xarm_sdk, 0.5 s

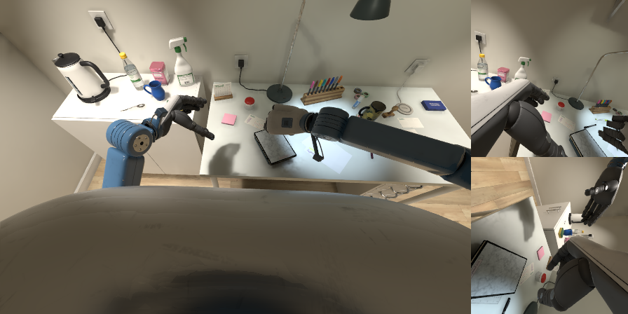R 632 -167 218, 69 -13 -71, 9 99 -10, 30, tips 21 30 177, 22 102 178, 9 62 105, -14 57 94, -30 55 85. L 569 133 313, 27 -74 -62, -95 -31 -5, 136, tips 21 15 175, 30 -148 177, 6 -149 178, -18 -150 173, -40 -147 146. Camera 122 2 818, 49 2 -87, 4 -100 0
right.set_servo_cartesian([631.9, -166.5, 217.9, -171.9, 44.4, -179.3])
right.set_gripper_position(189)
right.move_thumb(21.0, 30.3, 176.8)
right.move_index(21.6, 102.1, 178.3)
right.move_middle(8.7, 61.8, 104.9)
right.move_ring(-13.9, 57.3, 93.7)
right.move_little(-30.4, 55.0, 84.8)
left.set_servo_cartesian([569.5, 133.2, 312.9, -174.9, -51.8, -76.2])
left.set_gripper_position(850)
left.move_thumb(21.3, 15.4, 175.3)
left.move_index(29.9, -148.4, 177.0)
left.move_middle(5.6, -149.0, 177.9)
left.move_ring(-17.8, -149.9, 172.6)
left.move_little(-39.9, -147.0, 145.9)

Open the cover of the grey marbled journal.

right.set_servo_cartesian([630.5, -143.7, 183.0, -167.1, 34.2, -176.3])
right.set_gripper_position(170)
right.move_thumb(22.0, 32.4, 176.5)
right.move_index(21.6, 99.1, 178.2)
right.move_middle(8.8, 62.6, 104.8)
right.move_ring(-14.0, 57.4, 93.6)
right.move_little(-30.3, 56.0, 84.4)
left.set_servo_cartesian([569.5, 133.3, 312.9, -174.8, -51.9, -76.3])
